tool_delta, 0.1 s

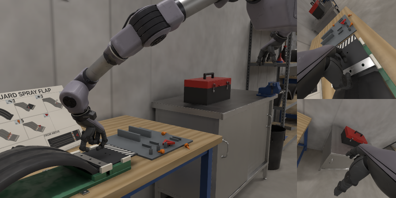R 637 50 1444, 0 100 0, -33 0 94, 96, tips 15 -12 123, 26 105 124, 5 106 125, -16 106 122, -40 102 103. L -200 341 899, -16 98 -9, -51 -16 -84, 18, tips 15 -24 109, 23 -70 110, 5 -43 74, -11 -40 66, -27 -38 59. Base. Camera 409, 0 17 99, 100 0 0

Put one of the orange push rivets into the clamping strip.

L500500492500500500501t500500500i500499500m500500499r500500500l500500499 B500500500
